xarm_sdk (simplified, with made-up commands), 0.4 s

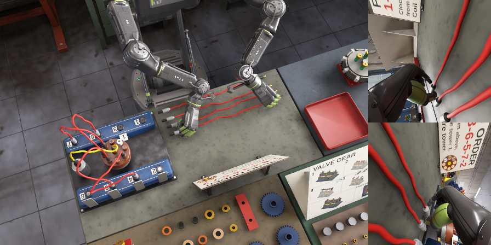R 610 -103 15, 3 -72 -70, 100 3 1, 15, tips 15 26 124, 16 67 125, 6 44 75, -10 40 66, -21 39 60. L 584 346 17, -5 70 -71, -100 -7 1, 13, tips 15 -27 124, 15 -66 125, 6 -44 74, -10 -40 66, -21 -39 59. Base. Camera 1168 -255 1458, -38 12 -92, 29 96 0
right.set_servo_cartesian([609.8, -103.5, 15.1, 179.3, 45.8, 91.4])
right.set_gripper_position(130)
right.move_thumb(14.8, 25.9, 124.1)
right.move_index(15.6, 67.4, 125.3)
right.move_middle(6.0, 43.9, 74.6)
right.move_ring(-9.9, 40.2, 66.1)
right.move_little(-21.0, 38.8, 59.9)
left.set_servo_cartesian([584.2, 345.5, 16.6, 179.3, 44.8, -86.7])
left.set_gripper_position(114)
left.move_thumb(15.3, -27.1, 124.5)
left.move_index(15.3, -66.2, 125.2)
left.move_middle(6.2, -43.9, 74.5)
left.move_ring(-9.9, -40.4, 66.0)
left.move_little(-20.9, -39.5, 59.4)
base.move(0.0, 0.0, 0.0)

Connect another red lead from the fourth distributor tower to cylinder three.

right.set_servo_cartesian([608.8, -103.6, 7.1, 179.1, 45.7, 91.3])
right.set_gripper_position(129)
right.move_thumb(15.0, 25.8, 124.1)
right.move_index(15.4, 67.4, 125.2)
right.move_middle(6.0, 43.9, 74.7)
right.move_ring(-10.0, 40.4, 65.4)
right.move_little(-20.7, 38.6, 60.0)
left.set_servo_cartesian([582.7, 345.4, 8.1, 179.4, 44.8, -86.6])
left.set_gripper_position(113)
left.move_thumb(15.4, -27.1, 124.4)
left.move_index(15.2, -66.5, 125.2)
left.move_middle(5.7, -42.9, 73.9)
left.move_ring(-9.9, -40.3, 65.5)
left.move_little(-20.6, -39.5, 59.6)
base.move(0.0, -0.1, 0.0)
